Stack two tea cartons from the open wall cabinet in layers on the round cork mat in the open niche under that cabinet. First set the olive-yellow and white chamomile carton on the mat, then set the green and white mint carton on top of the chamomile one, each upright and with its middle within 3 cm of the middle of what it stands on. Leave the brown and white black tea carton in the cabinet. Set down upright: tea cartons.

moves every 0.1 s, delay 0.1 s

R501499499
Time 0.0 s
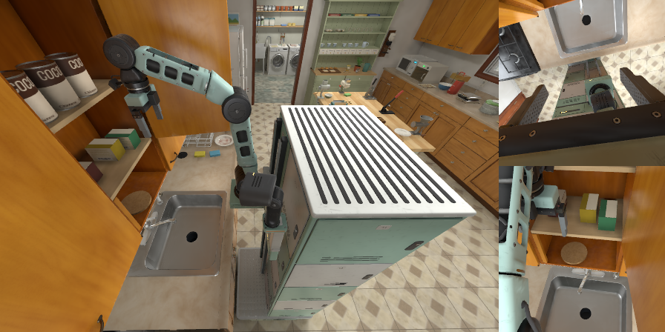C544 R411589393500600500499500600110e484573404

R501501499
R501504499e500505500
R502509500e500511500
R502514500e500516500
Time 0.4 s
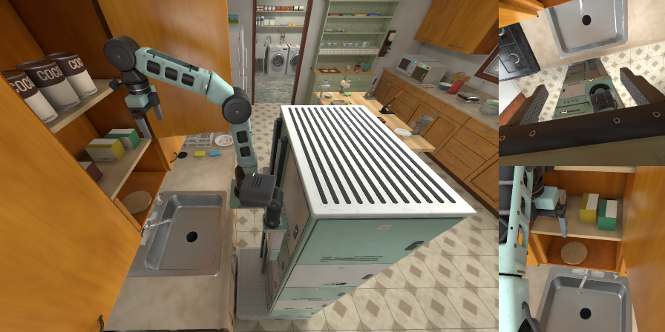C544 R411591393500600500499500600110e484575404

R501519499e500519500
R501523499e501521500
R501527499e503522500
R501524499e502522500
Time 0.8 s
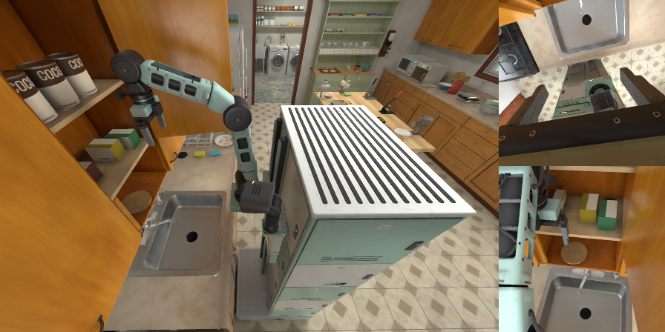C544 R411602393501600500499500600110e485583404

R501523499e501522500
R501520499e500522500
R501521499e500522500
R501521499e500522500
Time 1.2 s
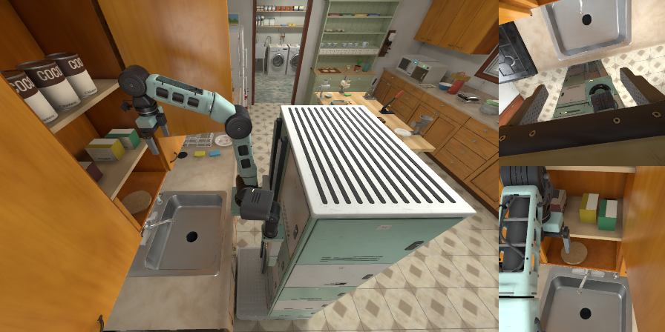C544 R411610393500600500499500600110e485592404

R501521499e500522500
R501521499e500521500
R501520500e500521500
R501519500e500521500
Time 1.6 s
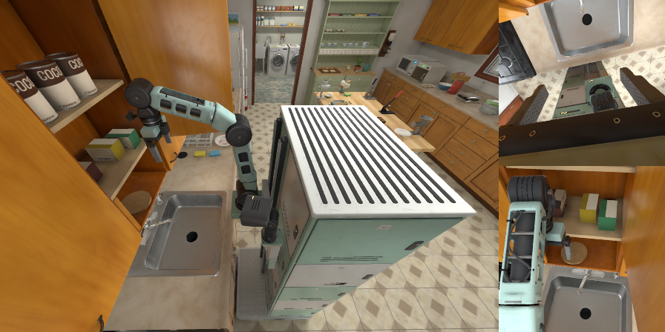C544 R411620393500600500499500600110e485601404

R502520499e500521500
R501520499e500522500
R501521499e500522500
R501522500e500522500
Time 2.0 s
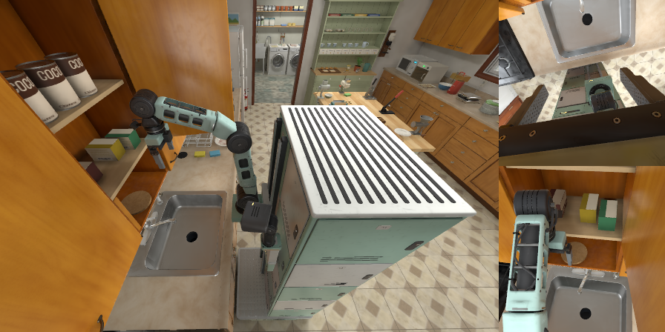C544 R411629393500600500499500600110e485609404

R501521499e500522500
R501520499e500522500
R501521499e500522500
R501522500e501522500
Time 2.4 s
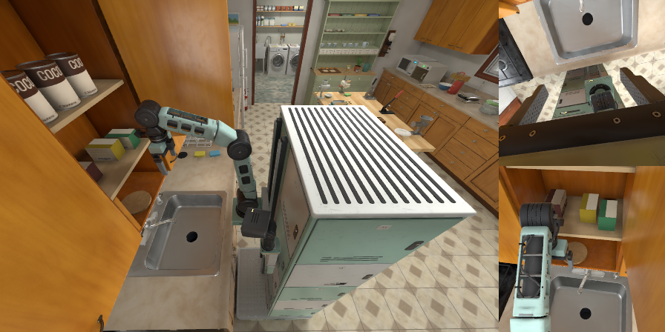C544 R411637393500600500499500600110e485619404

R501521500e500522500
R501520499e500522500
R501519499e499522500
R501517499e497522500
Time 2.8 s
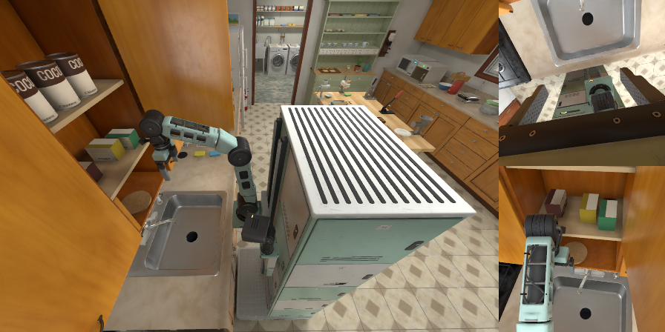C544 R411646393500600500499500600110e485628404

R501512499e497518500
R501506499e498510500
hold
hold
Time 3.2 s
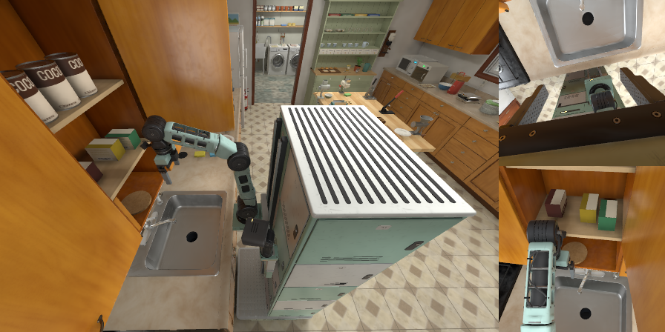C544 R411649393500600500499500600110e484633404

R497497501500500503480
R492494504500500507500
R486490507500500511500
R482487509500500514500
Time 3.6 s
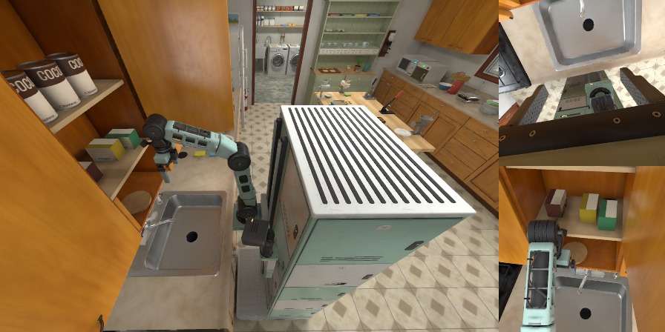C544 R407647395492600500499500600091e484632404

R478484511500500517500
R477483512500500518500
R477483512500500518500
R477483512500500518500
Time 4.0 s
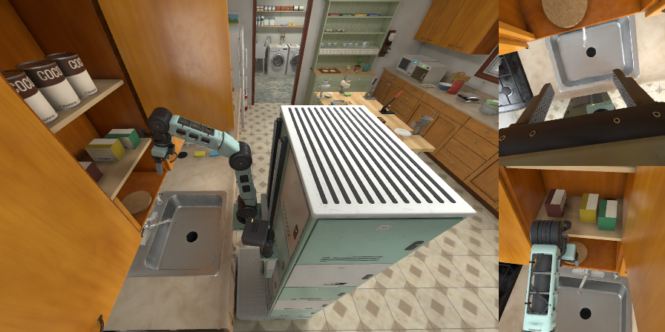C544 R398640400468595500499500600090e487632405

R477482511500500518500
R477482511500500518500
R477482511500500518500
R477482511500500518500
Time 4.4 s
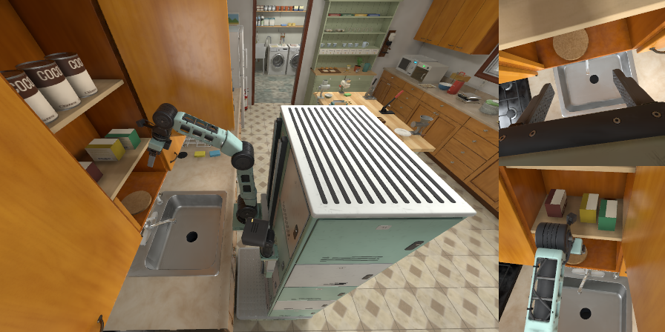C544 R386632405443582499499500600090e490632405

R477482511500501518500
R475483510500501518500
R472488506500500517500
R470495503500500515500
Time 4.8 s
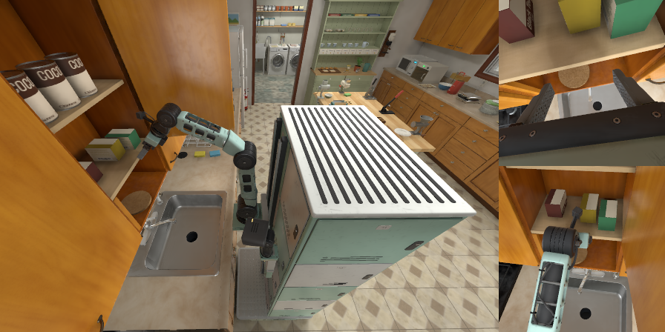C544 R377627409427568499499500600090e492632405

R475499501500500511500
R482500500500500508500
R491499499
R498499499
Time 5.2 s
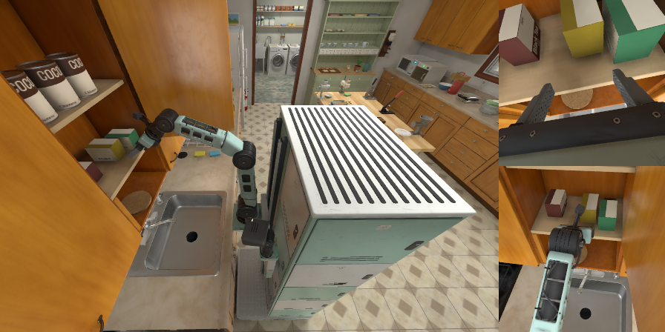C544 R368627409419559499499500600090e491632406

hold
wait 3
R502499498
hold
hold
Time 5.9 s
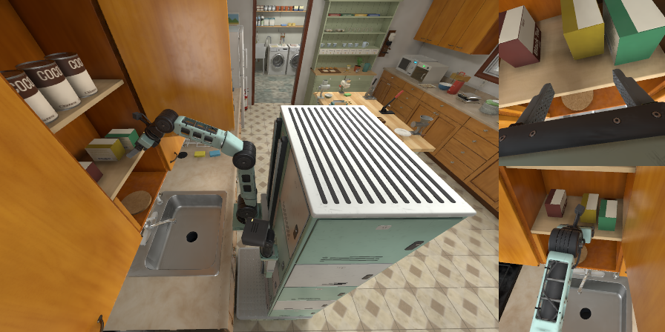C544 R369626409419559499499500600090e491632405

hold
R493504500500500500492
R485508501
R478512502
R477512502500500501500
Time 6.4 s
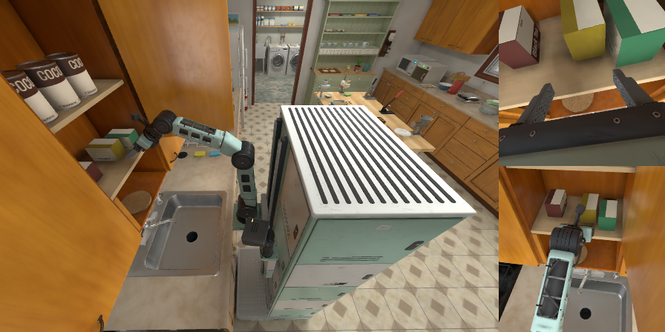C544 R364629409419559499499500600090e487632406

R478509501500500504500
R482505501500500506500
R485502500500500507500
R486501500500500508500
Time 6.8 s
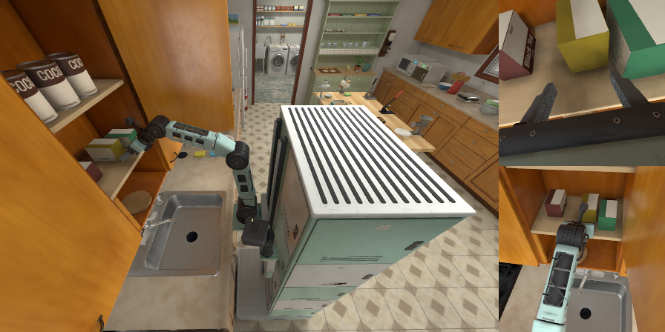C544 R355632410416555499499500600082e483632406

R488500499500500507500
R491500499500500506500
R495500499
hold
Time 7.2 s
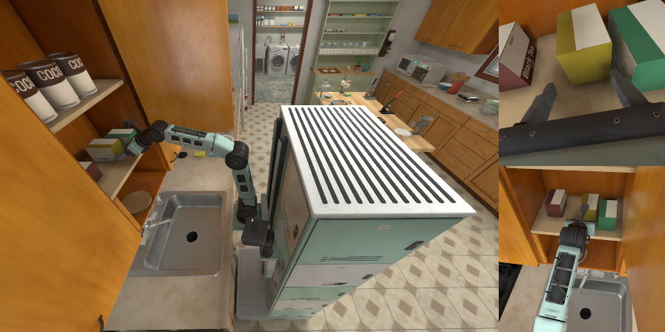C544 R350633410412547499499500600082e483633406

hold
hold
R501498503
R499498505
R497499506501500500500
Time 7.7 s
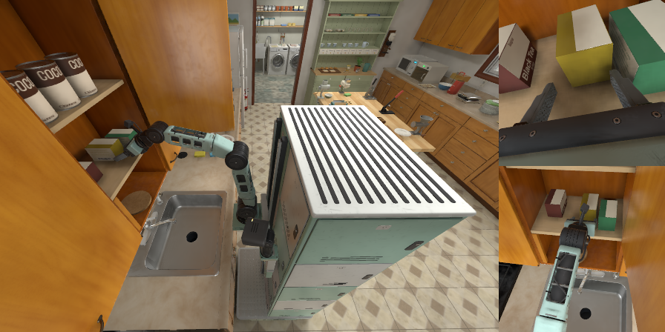C544 R350633411412547499499500600082e482633406

R494499503
R491499501
R488499500
R486500499
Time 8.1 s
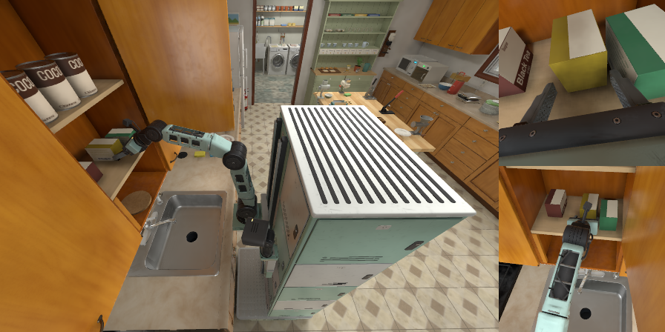C544 R347633412412547499499499600082e478633406

R487499499
R488499499
R490498499
R494499499
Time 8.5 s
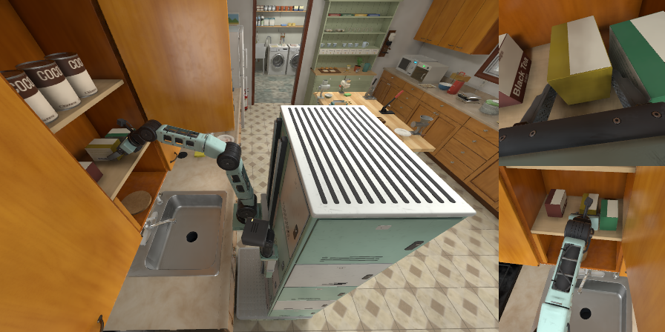C544 R341633412412547499499499600082e472634406

hold
R501499499
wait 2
R501499499500500500496
hold
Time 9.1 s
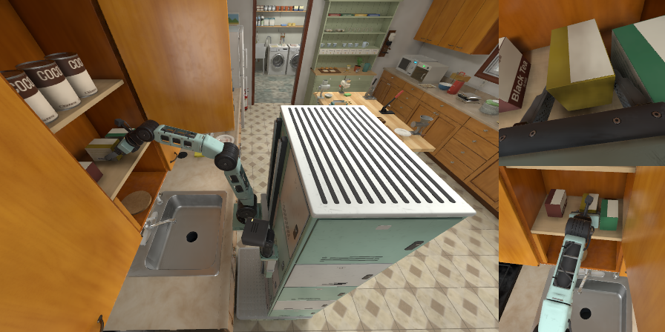C544 R339633412412547499499499600082e471635406

R501499499500500500496
hold
R502499499500500500496
hold
R502499500500500501496
hold
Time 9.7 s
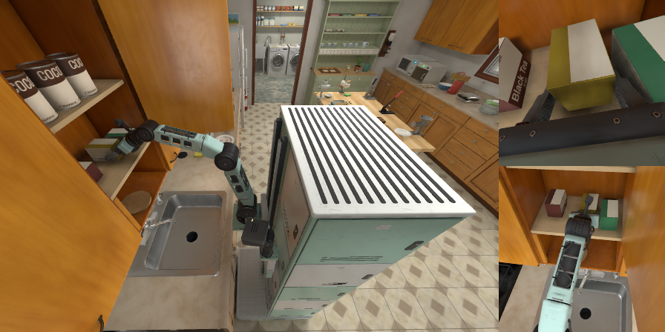C544 R339633412412547499499500600076e471635406

R501499499500500500496
R501499499500500500496
R501499499500500500496
hold
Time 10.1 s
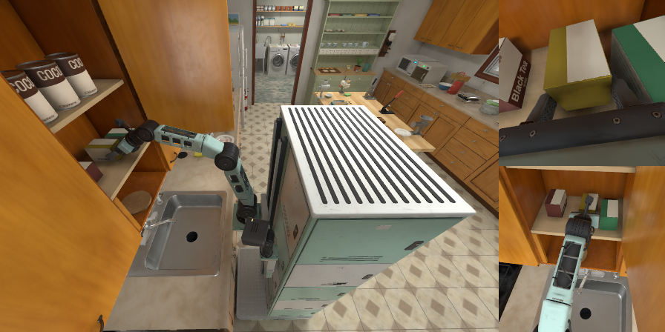C544 R339633412412547499499500600070e471635406

R501499499500500500496
R501499499500500500496
R501499499500500500505
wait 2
R505492499
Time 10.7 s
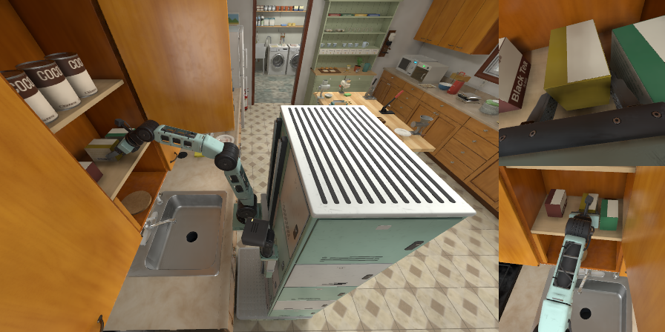C544 R339633412412547499499500600069e471635406

R511486499
R524486500
R536491500
R548494499500500499500
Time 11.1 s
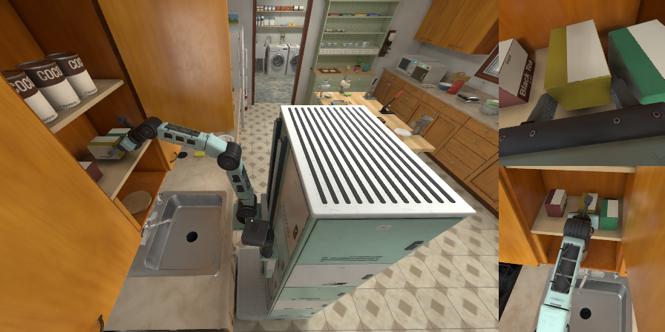C544 R350628413412547499499500600069e479633406

R553494499500500495500
R552492499500500489500
R545489500500500484500
R542488500501500481500
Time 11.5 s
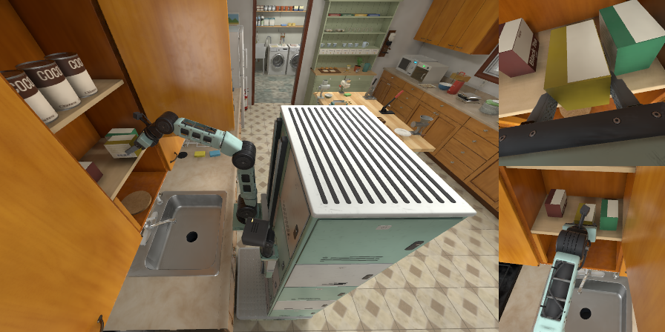C544 R370625413420560499499500600069e491632406

R540488500501500481500
R541487500500500481500
R541488499500501480500
R540496496500501480500
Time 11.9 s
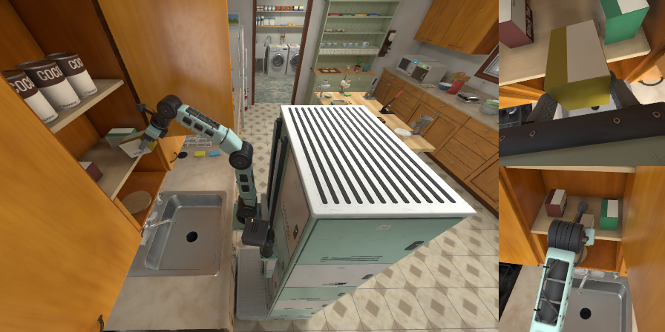C544 R385620413436577500499500600069e485632406

R537507491500501482500
R526525484500501488500
R513540478500501494500
R506549474500501498500
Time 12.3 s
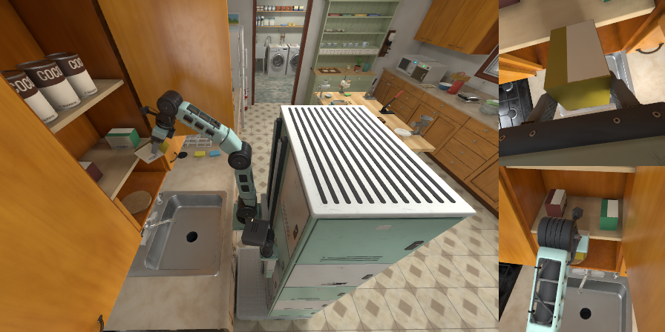C544 R395630407451587501501500600069e490632405

R503550475500501499500e533501503
R502550475500502500500
R501550475
R501549476
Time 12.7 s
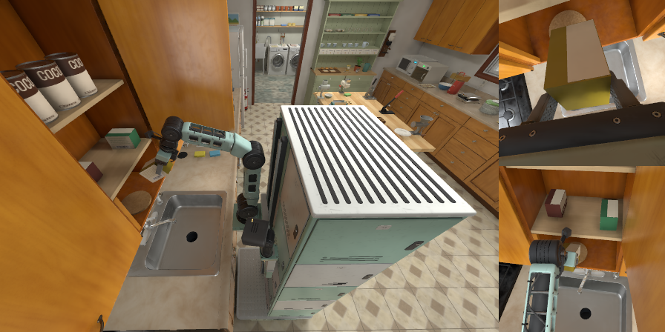C544 R396653396451587502503499600069e502632406

R499548477500501502500
R491542481500501507500
R482534487500501513500
R476524494501501516500
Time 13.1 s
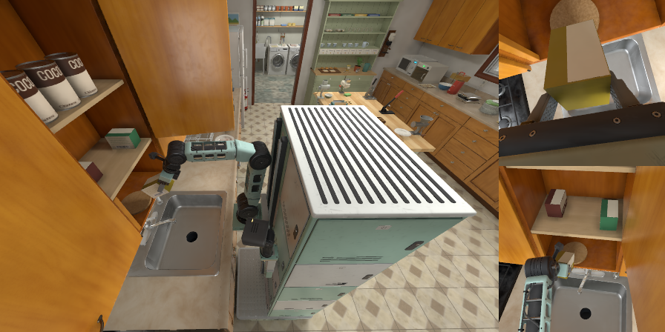C544 R390670389441581503504500600069e507633406

R476514499501500516500
R482506501500500513500
R488503501500500509500
hold
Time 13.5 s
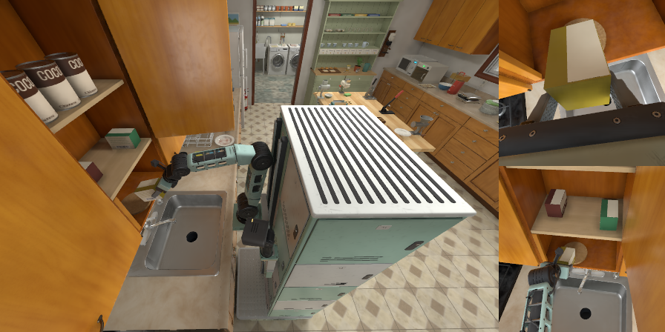C544 R383674389429570503504500600069e508633406

R498499500
hold
hold
hold
R494504500500500504500
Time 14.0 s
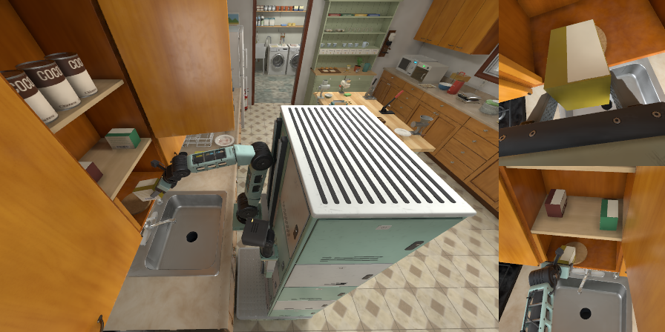C544 R383674389429570504505500600069e508633405

R484509500500500508500
R473516502501500513500
R467520503501500515500
R470518502501500513500
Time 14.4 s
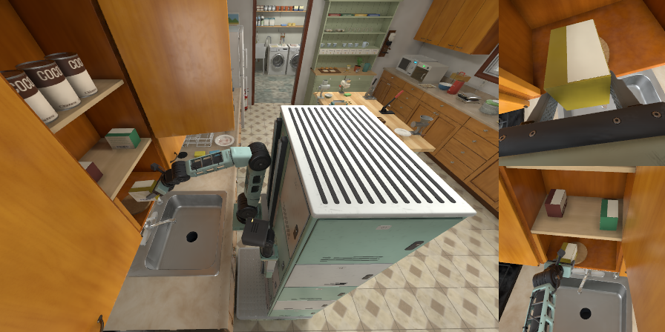C544 R371681391418557504505500600069e504633403

R476514501501500510500
R479511501501500508500
R480511501500500507500
R476513500
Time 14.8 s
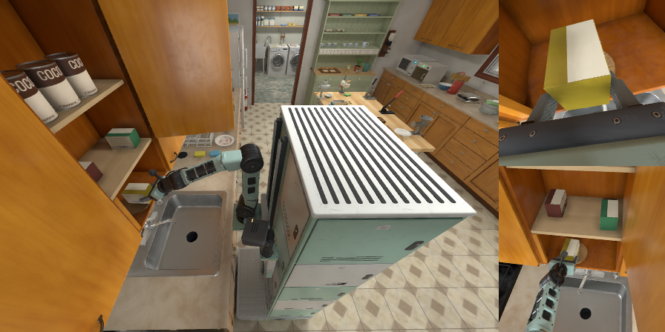C544 R362686391412547505505499600069e495632400

R471515500500499502500
R475513501
R485511501
R494509499
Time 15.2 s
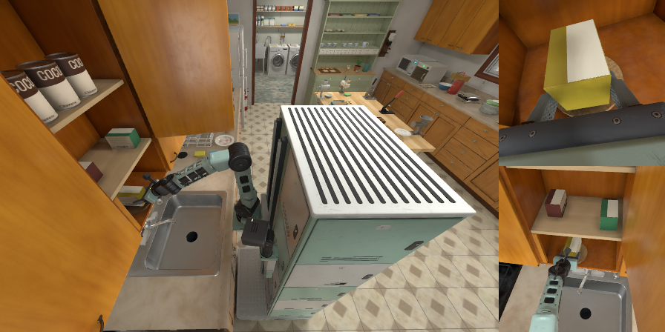C544 R353692391412547504504499600069e483633404

R498509499500500500521
R499506500
hold
hold
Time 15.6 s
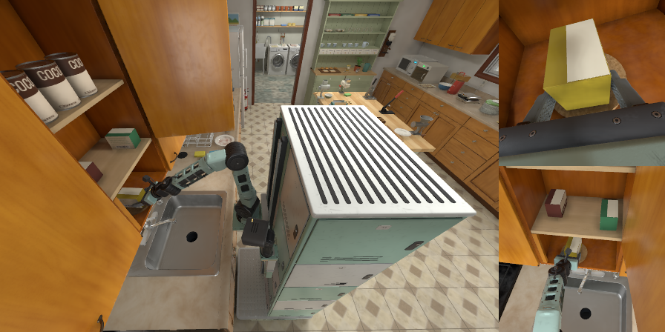C544 R352694391412547504504499600090e481633405

hold
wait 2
R509497499500500498500
R517496499500500496500
R521494499500501495500
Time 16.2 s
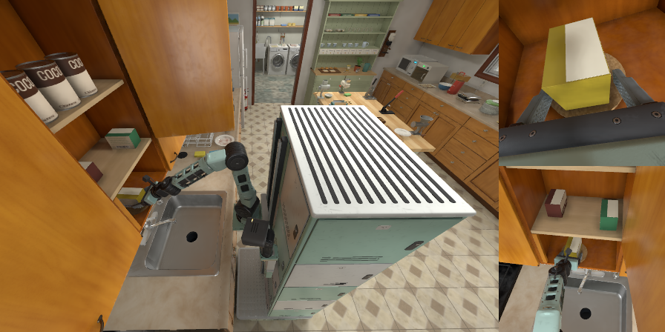C544 R355693391413549504504499600090e484633403

R520495498500500494500
R520495498500500494500
R520495498500500494500
R521495498499500493500
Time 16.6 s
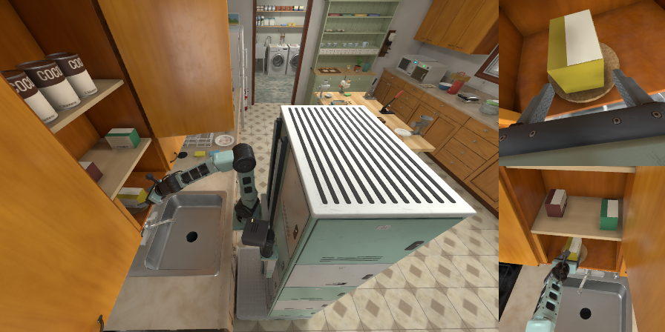C544 R362692391417555504505499600090e492632400

R525491501499500492504
R534482506500500490500
R535471513500499489500
R525463521499499492500
